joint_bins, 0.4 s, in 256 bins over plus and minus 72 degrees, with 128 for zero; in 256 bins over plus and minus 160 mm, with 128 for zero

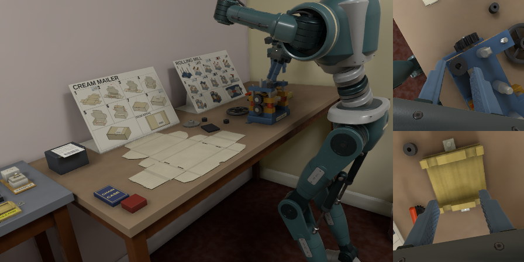R joints 100 62 -108 103 -87 81 -50, 449 -319 162, 0 0 -100, -100 0 0, 54. L joints 108 6 -101 130 -85 97 -9, 275 53 208, 27 32 -91, 77 -64 0, 34. Torso joints 419. Base. Camera -399 1211 471, 67 -66 -34, -73 -68 -10

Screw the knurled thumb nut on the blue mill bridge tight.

128 128 128 128 128 128 128 125 130 131 134 121 143 129 153 95 128 128 128 128
